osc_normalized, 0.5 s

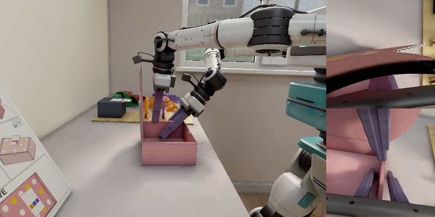R 555 -108 23, 67 3 -74, 5 -100 0, 36. L 585 -101 77, 10 -18 -98, 4 -98 19, 0. Camera 584 652 277, -3 -98 -21, -100 3 3

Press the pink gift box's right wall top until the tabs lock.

[-0.098, -0.025, 0.296, 0.034, 0.060, 0.012, 0.43, -0.081, 0.240, 0.336, 0.020, -0.005, -0.185, 0.97]
